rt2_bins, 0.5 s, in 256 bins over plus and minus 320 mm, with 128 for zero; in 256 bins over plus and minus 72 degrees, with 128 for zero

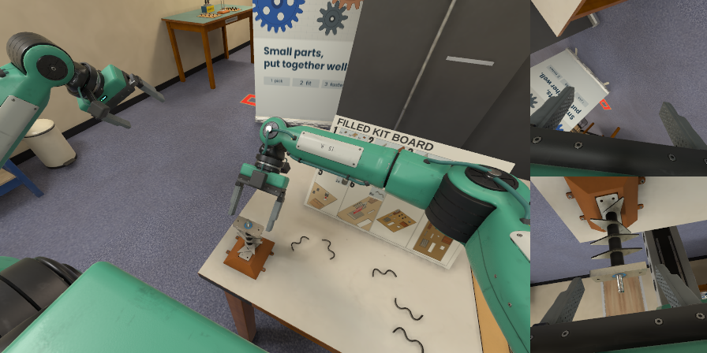R 412 205 929, -71 3 -71, -4 -100 0, 92. L 490 550 1095, 65 -6 -76, -53 67 -51, 110. Base. Camera 129 38 1385, 65 30 -70, 42 -91 0

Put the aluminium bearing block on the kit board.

0 127 128 127 128 128 128 134 128 128 128 128 128 128 0 128 128 128
